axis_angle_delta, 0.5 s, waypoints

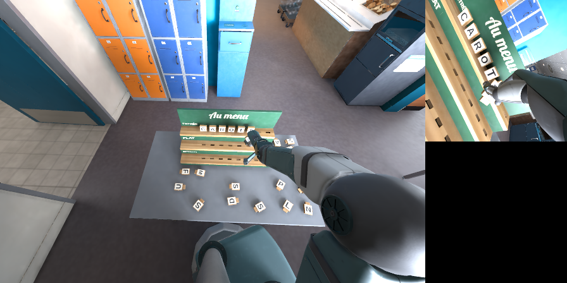R 301 538 195, 34 17 -93, 9 97 22, 0, tips 52 62 110, 21 42 63, 4 52 120. Base. Head 70 58. Camera -36 238 828, 18 50 -84, 94 -34 0

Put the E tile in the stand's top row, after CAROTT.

position: 7.5 2.5 2.0; rotation: 0.72 0.38 -0.58 32.6; thumb: -0.6 0.3 0.0; middle: 0.0 -0.2 -0.1
base: 0.0 0.0 0.0
head: -0.1 0.0
